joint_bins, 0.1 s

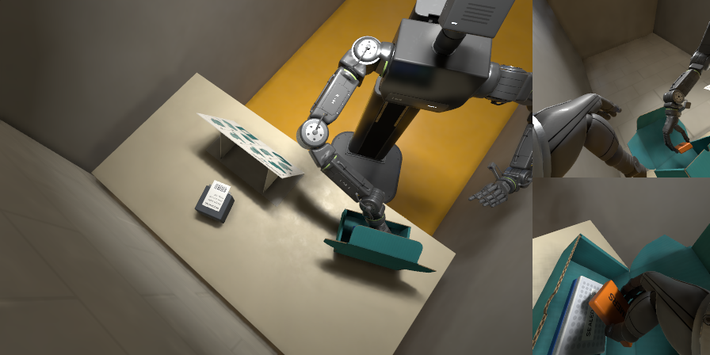R joints 77 24 -103 88 52 -37 19, 566 8 102, 22 -10 -97, 50 86 2, 44, tips 12 10 104, 17 68 105, 3 67 105, -10 67 102, -23 63 92. L joints -45 49 16 113 1 50 53, 356 286 201, 64 -69 -34, -32 16 -93, 81, tips 12 10 103, 18 -88 105, 3 -89 106, -10 -90 103, -24 -88 86. Torso joints 760. Base. Camera 838 -258 1264, -31 -15 -94, -30 95 -6

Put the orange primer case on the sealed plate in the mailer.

122 126 127 124 121 132 130 93 128 128 128 128 128 128 128 128 128 128 128 128 128 128 128 128 128 128 128 128 128 128 255 128 128 128 128 128 128 128 128 128 128 128 128 128 128 128 128 128 128 128
